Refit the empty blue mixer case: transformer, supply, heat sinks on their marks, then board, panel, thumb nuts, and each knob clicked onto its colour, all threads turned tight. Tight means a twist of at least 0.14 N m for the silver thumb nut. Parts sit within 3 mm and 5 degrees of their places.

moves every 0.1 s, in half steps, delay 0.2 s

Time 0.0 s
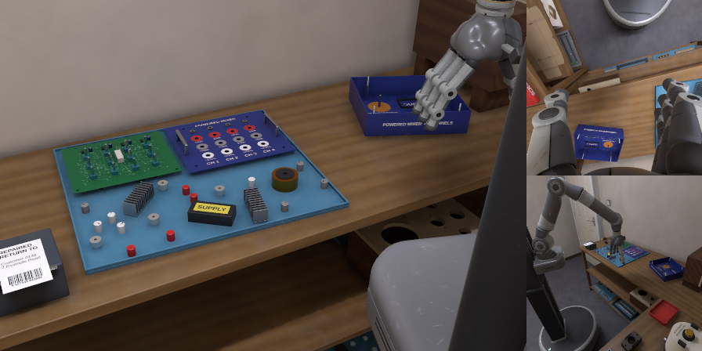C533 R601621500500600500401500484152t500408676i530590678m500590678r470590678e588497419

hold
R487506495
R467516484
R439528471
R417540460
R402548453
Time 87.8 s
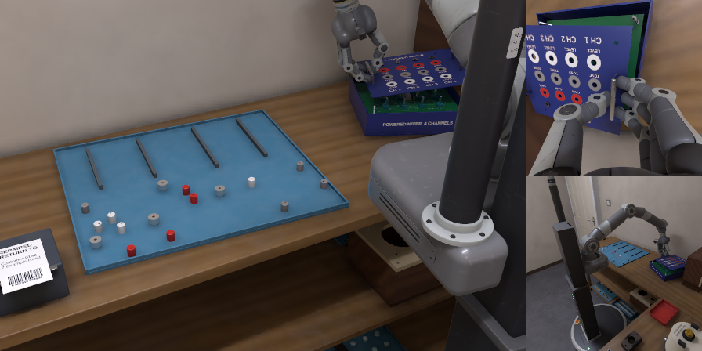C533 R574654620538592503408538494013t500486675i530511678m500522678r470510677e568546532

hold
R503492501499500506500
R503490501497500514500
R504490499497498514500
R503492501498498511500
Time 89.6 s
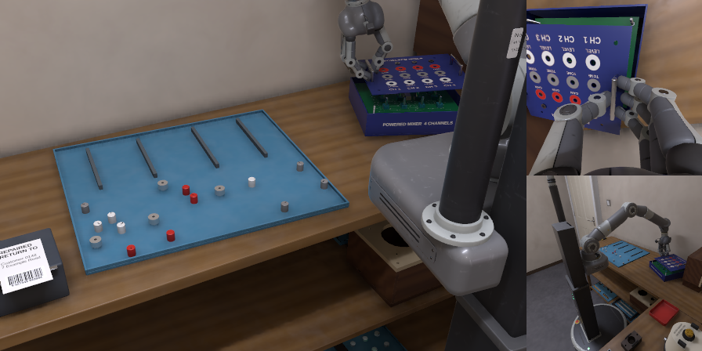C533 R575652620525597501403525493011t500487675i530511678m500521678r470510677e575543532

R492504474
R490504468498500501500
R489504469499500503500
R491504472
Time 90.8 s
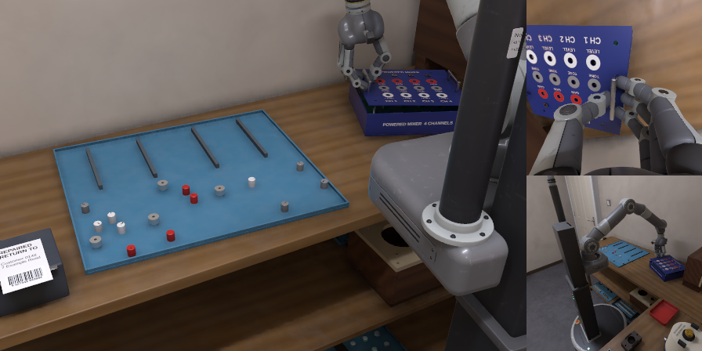C533 R572655611520598500402520493012t500486675i530511677m500521678r470510677e577536528

hold
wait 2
R500498500
R500504500
R500508500
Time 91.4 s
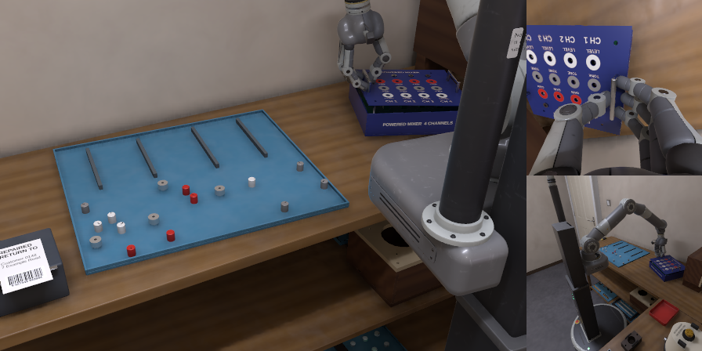C533 R572655611520598500402520493012t500486675i530511677m500521678r470510677e577536528

R499508498
R499506498
R499506498
R500508500r500487495
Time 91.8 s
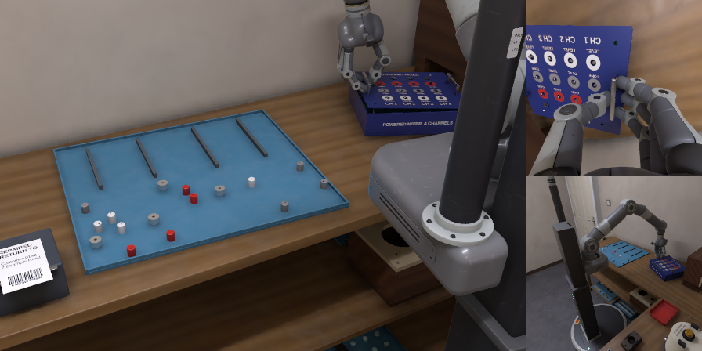C533 R572657611520598500402520493012t500486675i530511677m500521678r470510677e576538529

R500508500
R502506499
R502506499
R500504500
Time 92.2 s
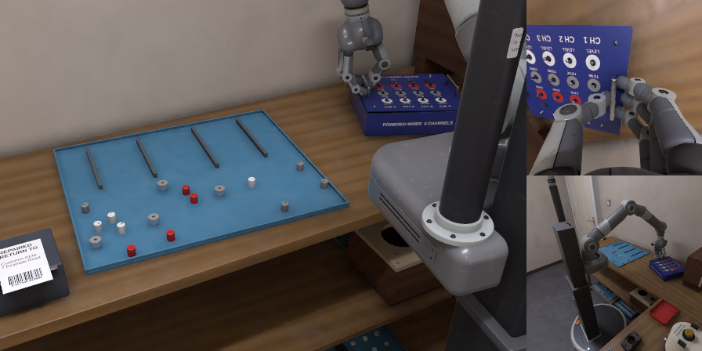C533 R571660611520598500402520493011t500486675i530511677m500521678r470510677e576539530

R500502500
hold
hold
R500498500
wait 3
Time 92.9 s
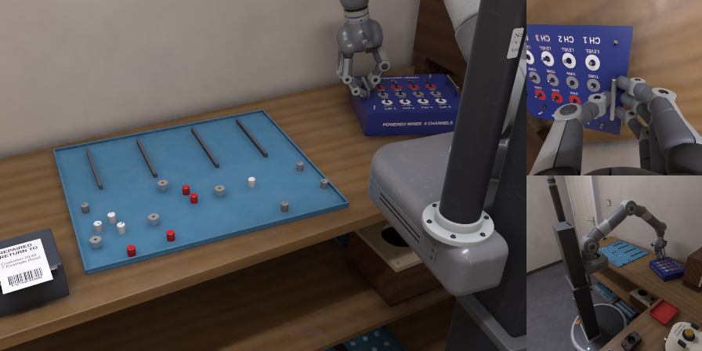C533 R572661611520598501402520493011t500487675i530511677m500521678r470510677e576539530

R500496500
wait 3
R500500500500500500500t500522489i500489495m500484494r500491496
Rt500507498i500497499m500495499r500497499
Rt500499500i500501500m500501500r500501500
Rt500498500i500502500m500503500r500502500
Rt500497500i500503500m500504500r500503500
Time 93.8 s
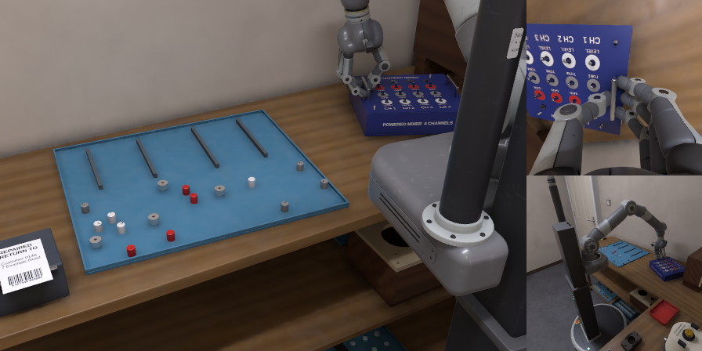C533 R572661611519598501402519494012t500486675i530512678m500521678r470511677e577539530

Rt500495499i500505500m500505500r500505500
Rt500492499i500508500m500504500r500509500
Rt500494500m500501500r500507500
Rm500497500
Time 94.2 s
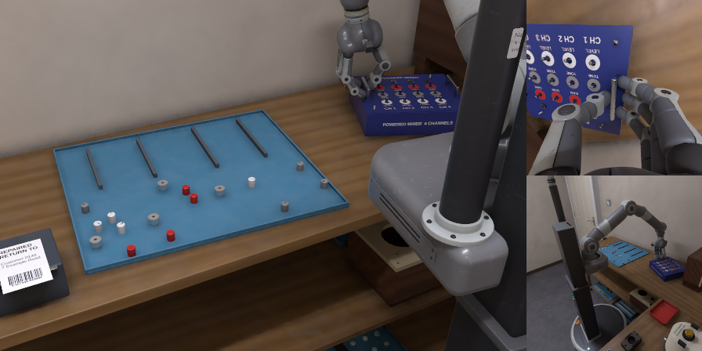C533 R572661611520598501402520494019t500482676i530515678m500525678r470514678e576539530

Rm500495500r500504501
R499498498i500502500
R496482498498500501500i500502501
R492468498r500503501
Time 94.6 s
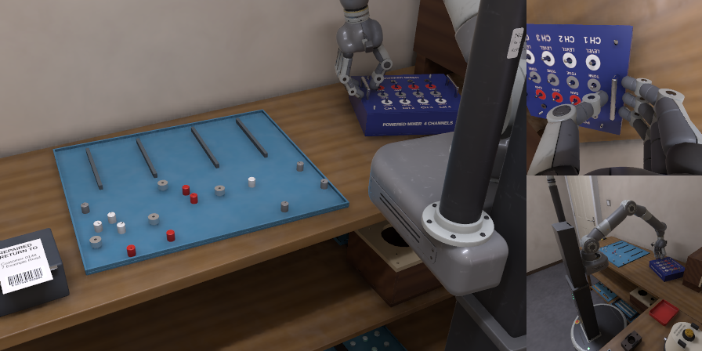C533 R572660611520598501402520494023t500477676i530521678m500524678r470520677e576539530

R493464500i500500501r500500501
R493468497i500499500r500499500
R490464492
R480462482500502500500
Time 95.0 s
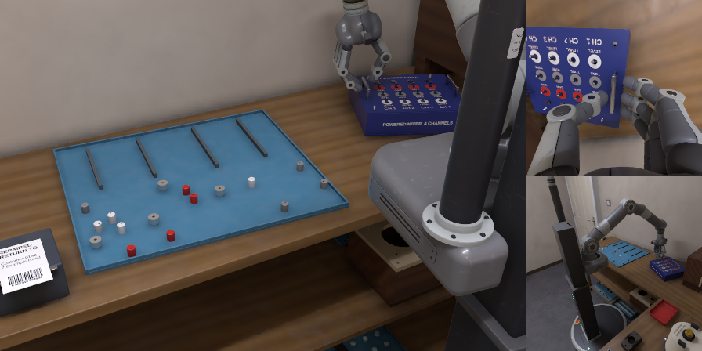C533 R570655611520598500402520493021t500477676i530523679m500522678r470523679e576537528

R464476464499506503500
R451494453499508503500
R456502460499508503500
R469502473
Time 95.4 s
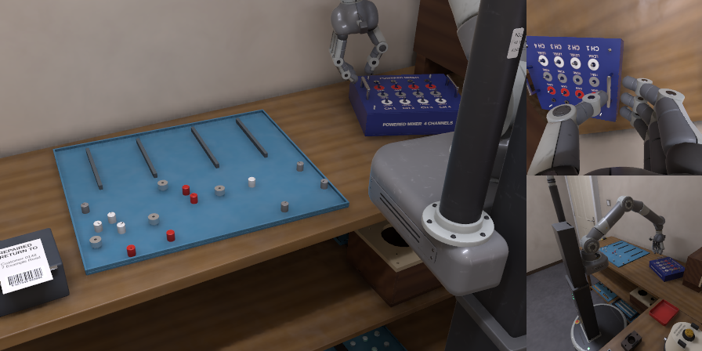C533 R565648607519598500402519496021t500477676i530522678m500521678r470522678e575531524

R487502487
hold
hold
hold
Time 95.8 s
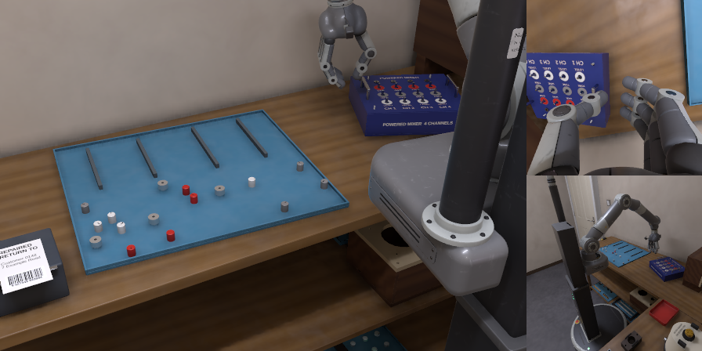C533 R558648600518598499402518499021t500477676i530522678m500521678r470522678e572528521

Rt500498501i500501500m500501501r500501500
Rt500488505i500516504m500512504r500518504
Rt500465507i500550504m500534506r500554503
Rt500449504i500579491m500555502r500583489
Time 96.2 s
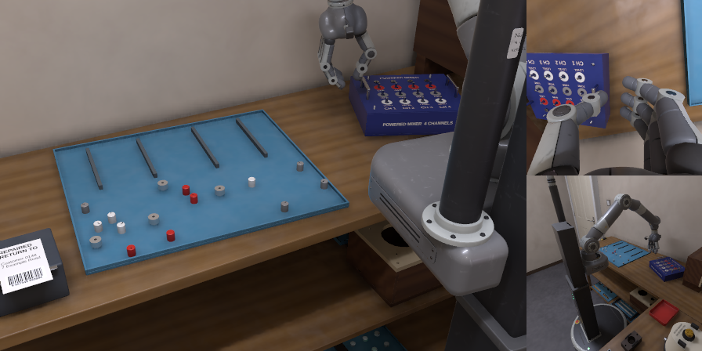C533 R558648600518598499402518499023t500476676i530523679m500523679r470523679e572529521

Rt500444497i500579477m500555496r500574480
Rt500461494i500553476r500543481
Rt500477493i500523486
Ri500510492m500505498r500513490
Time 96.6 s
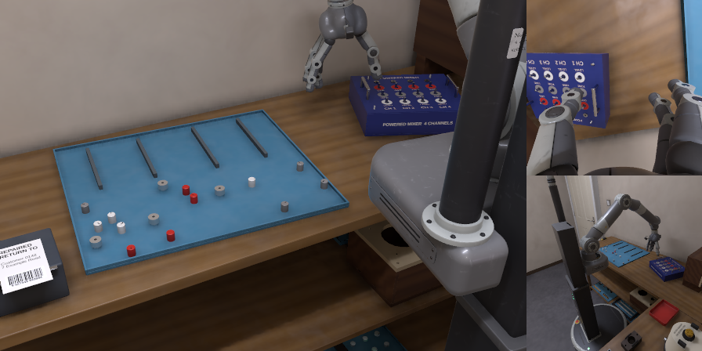C533 R558648600517598499402517499135t500423682i530607669m500581682r470608670e572529521

hold
R498494497500502500500t500502498m500496499
R492478491t500510499m500489499
R478468479500504500500t500510499i500501499m500489499
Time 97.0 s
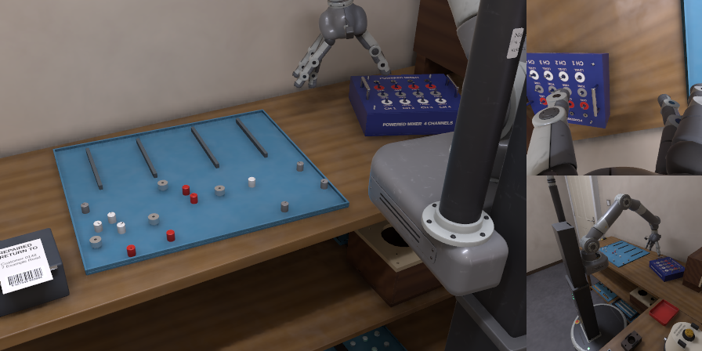C533 R558648600518598499402517499152t500409677i530623658m500590679r470624658e572529521

R451482453499508503500t500510499m500489499
R427502431501512504500t500508500m500488500
R414514420499512503500t500507500m500487500
R411514416499514503500t500507500m500487500
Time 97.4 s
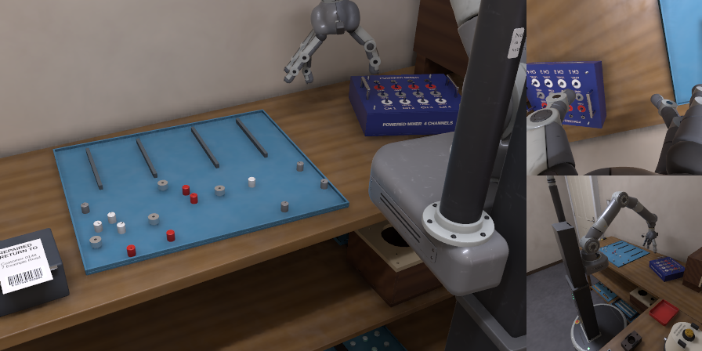C533 R551644593516599498401516504130t500421676i530625657m500575678r470624658e571525517

R411514416501514504500t500507499m500488500
R413514414501514504500t500507499m500487500
R411514416501514504500t500508500m500487500
R411516416499514506500t500509500m500488500
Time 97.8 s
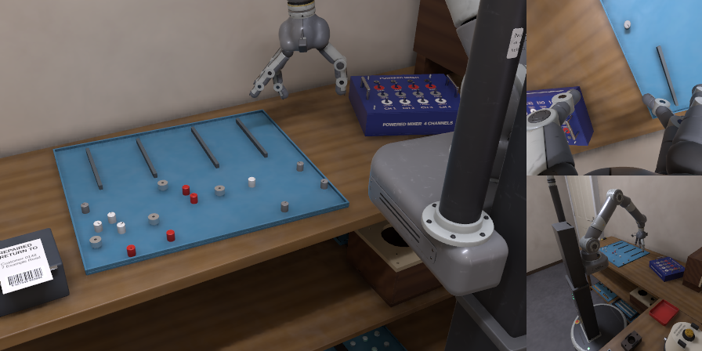C533 R531648574513599498402513515106t500429676i530625657m500559678r470624658e564520509

R411516416499514506500t500510500m500488500
R411514416502514506500t500510500m500488500
R410514414502512506500t500510500m500488500
R411516413501514504500t500510500m500488500
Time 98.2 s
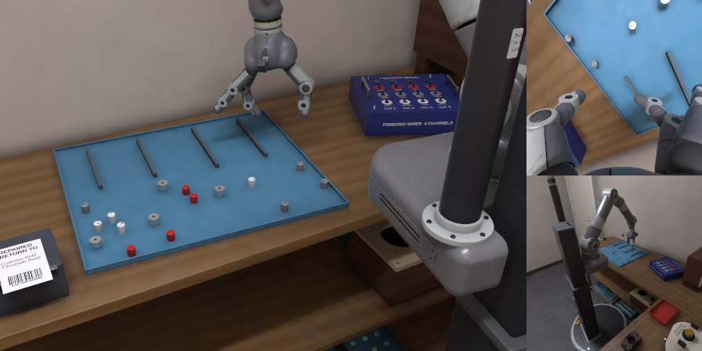C533 R510651555509600497404510526081t500439676i530625657m500544678r470624658e556519502

R411516416501514504500t500510500m500488500
R411514416501514504500t500512500m500495500
R411514416502514506500t500512500m500495500
R411514416502512506500t500512500
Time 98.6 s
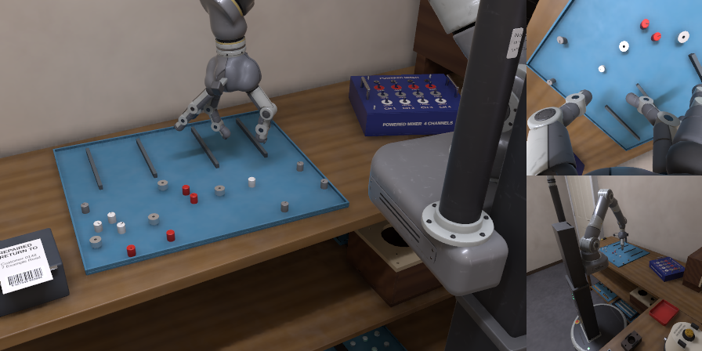C533 R490655536506600497407507536056t500450676i530625657m500529678r470624658e547520495

R411514416502512506500t500512500
R410516414501514504500t500512500
R410514414501514504500t500501499m500497499
R413516414503514505500t500503499i500496503m500491498r500499501
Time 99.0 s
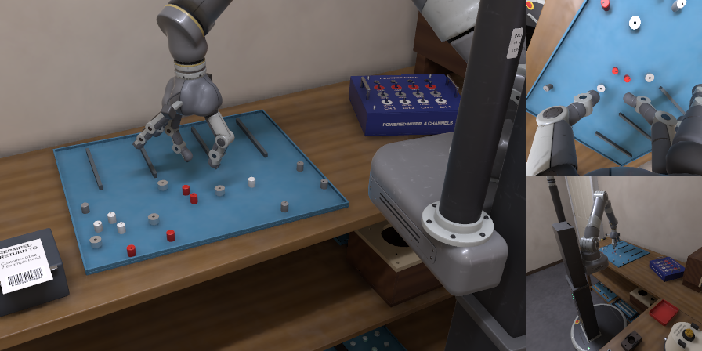C533 R470658517502600498411503546039t500464676i530625657m500526678r470624658e536523487

R413514414503514505500t500501500i500500501m500499500r500501499e450528445
R411514416503514505500t500506499i500498502m500496499r500499500
R411516416503512505500t500503500i500502498m500505501r500501499
R413516419502512506500t500500501m500502500r500502498
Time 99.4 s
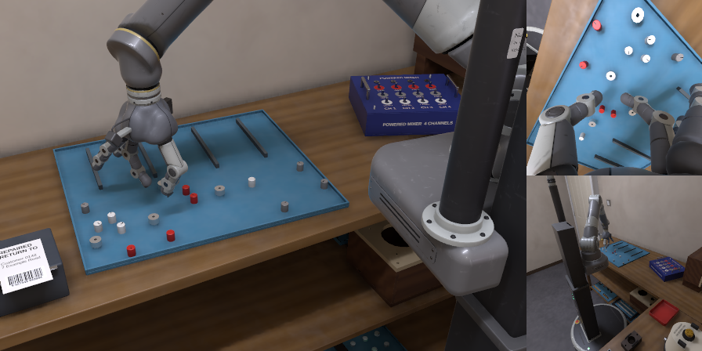C533 R450661498500600500417500556031t500468675i530623658m500522677r470623658e525529476

R421512423502512506500t500503500i500498501m500495499r500502498
R434514436503510505500t500502501i500501499m500502501r500504497
R459520461502506503500t500504499i500500501m500496499r500503497
R479522483t500501500i500502499m500505501r500504496
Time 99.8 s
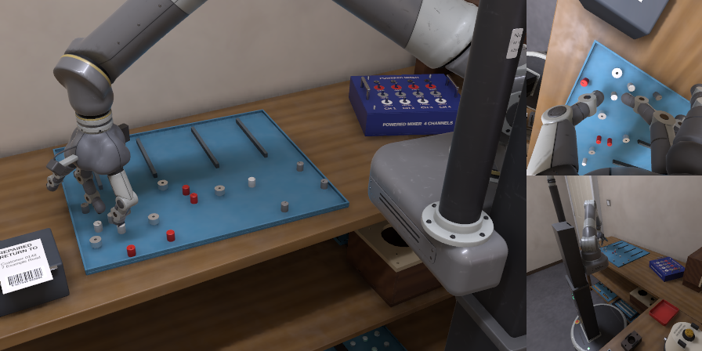C533 R431665480497600502423496564027t500471676i530622658m500521677r470620661e514538465

R492514496r500502498
hold
Ri500502498
hold
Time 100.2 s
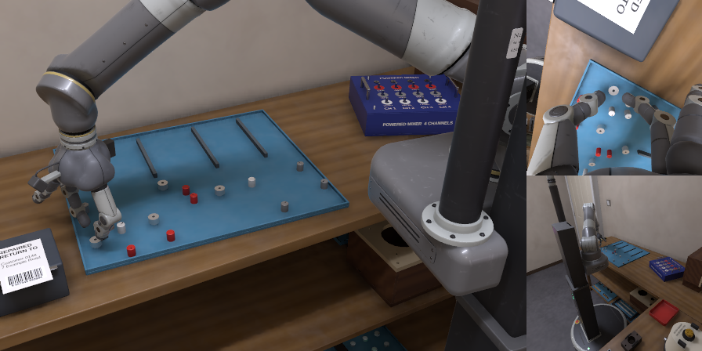C533 R427668476496600503424495565029t500472676i530623659m500525678r470624657e510544462

R503500501500502500500
hold
R500498500
hold
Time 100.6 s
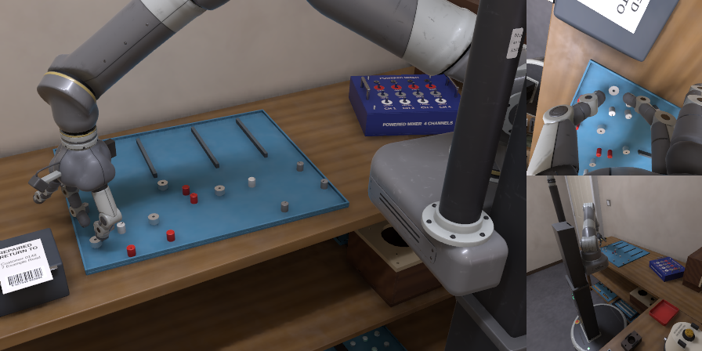C533 R427668476496600503425495566030t500472676i530623659m500525678r470625657e510544462

R500504500
R500520500
R500532500i500502498
R499534503t500503499i500501499m500495499r500498502
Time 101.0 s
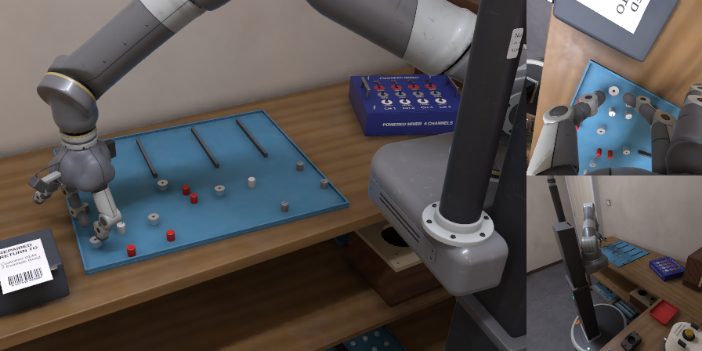C533 R427669476496600503425495566030t500472676i530623659m500525678r470625657e510544461

R499528503t500499500i500502498m500500501r500501500
R500514500t500504499i500501499m500494498r500498502
Rt500499500i500503497m500501500r500500499
Rt500504499i500502498m500494498r500499501
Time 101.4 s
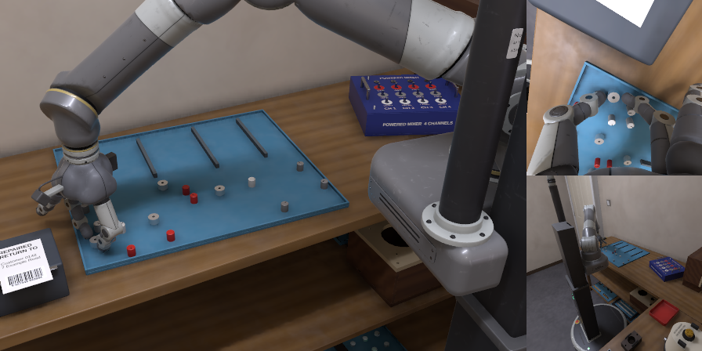C533 R427676477496600503425495566028t500473675i530622659m500524678r470625657e508548462

Rt500502501i500503497m500498501r500503498
Rt500503501
Rt500503501m500498501
Rt500504500m500496500
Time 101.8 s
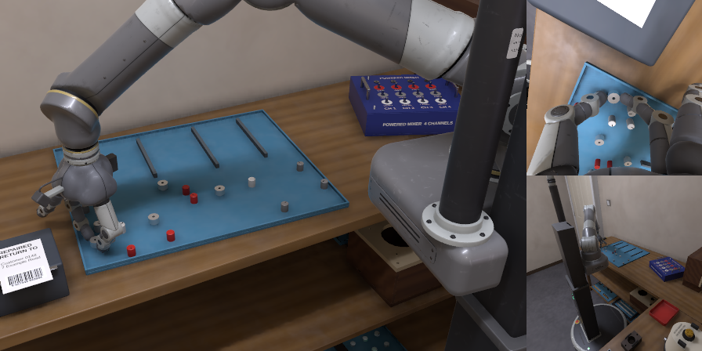C533 R427676477496600503425495566021t500475675i530621660m500520677r470623659e508549462

Rt500505500m500496500
Rt500502499m500497499
Rt500506498i500501499m500491497r500499501
Rt500510496i500497502m500484493r500494505
Rt500511496i500494505m500483493r500491507
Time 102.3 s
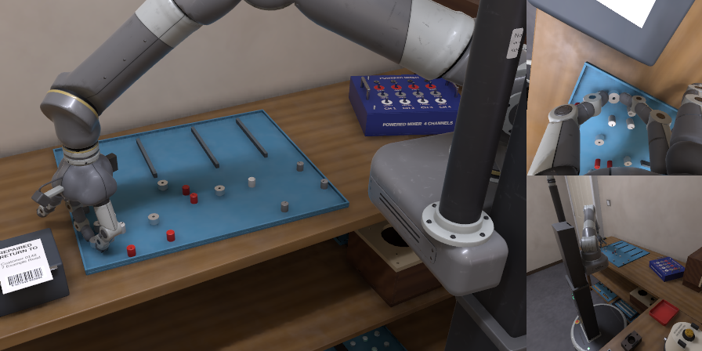C533 R427676477496600503425495566017t500478676i530621661m500519678r470623658e508549462

Rt500512496i500493505m500483493r500491507
Ri500495503r500492506
Ri500496503r500492505
Rt500511496i500493504r500492505
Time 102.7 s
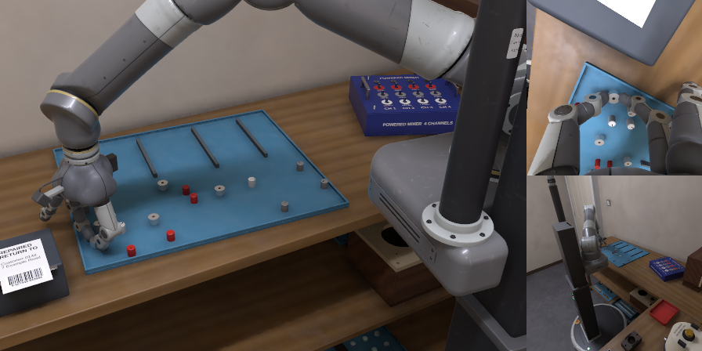C533 R427676477496600503425495566015t500479676i530613667m500517677r470615665e508549462

R502494503r500493505
R510476508500502500500i500497502r500492504
R524462517500506500500i500495502r500496502
R554464540500514500500
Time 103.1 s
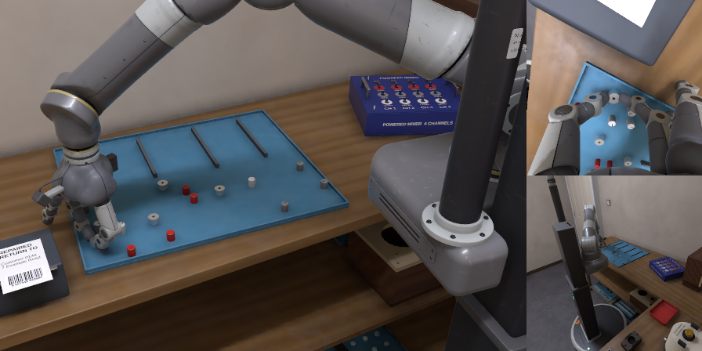C533 R427676477496600503425495566015t500479676i530605672m500517677r470606671e508548462

R582476563499522498500i500497502r500497501
R597482574499528498500i500495502
R601482577499528498500i500496502r500496502
R601482577499528498500i500498501r500496502
